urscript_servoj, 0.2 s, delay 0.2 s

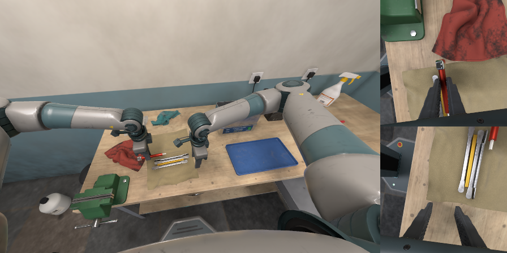R joints 82 29 -103 129 74 -81 7, 422 -80 994, -1 2 -100, 100 8 0, 51. L joints 88 37 -108 123 -102 77 3, 478 157 996, -1 3 -100, 100 9 -1, 14. Torso joints 856. Base. Head -8 48. Camera 135 -10 1579, 66 -9 -75, -14 -99 0
servoj([1.4376, 0.4991, -1.7935, 2.2474, 1.2953, -1.4053, 0.1290]) # right
rq_move(154) # right
servoj([1.5391, 0.6443, -1.8816, 2.1448, -1.7718, 1.3358, 0.0515]) # left
rq_move(227) # left
set_torso([0.856])
set_base([0.000, 0.000, 0.0000])
set_head([-0.1401, 0.8391])

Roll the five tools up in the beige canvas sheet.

servoj([1.4499, 0.6681, -1.8176, 2.3582, 1.2671, -1.3384, 0.0720]) # right
servoj([1.5057, 0.4785, -1.8888, 2.0580, -1.7848, 1.3378, 0.1304]) # left
rq_move(234) # left
set_torso([0.854])
set_base([0.000, 0.000, 0.0001])
